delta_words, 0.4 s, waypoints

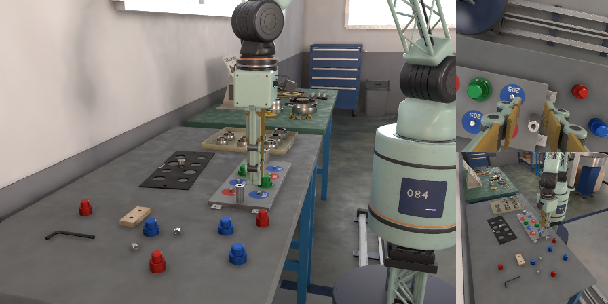R 62 327 939, 0 100 2, -23 2 -97, 39. Base. Camera 1218, 0 29 96, 100 1 0

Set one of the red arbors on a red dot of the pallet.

R right 8 down 15 near 96 tipnear 1 B500500500
